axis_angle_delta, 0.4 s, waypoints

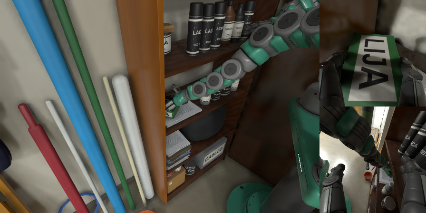R 386 -158 749, 41 86 -30, 91 -36 22, 126, tips 0 -75 146, 12 74 147, -12 74 147. L 761 42 418, 82 4 -57, 8 -100 4, 119, tips 0 71 147, 12 -63 147, -12 -69 147. Camera 433 683 950, 38 -70 -61, -89 -46 -4

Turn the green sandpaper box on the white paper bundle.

right position: 0.0 0.0 0.0
left position: 0.1 -0.2 0.0; rotation: 0.11 -0.63 0.77 0.2; gripper: 10.3; thumb: 0.0 -2.2 0.5; index: 0.0 1.9 0.2; middle: 0.0 1.5 0.4
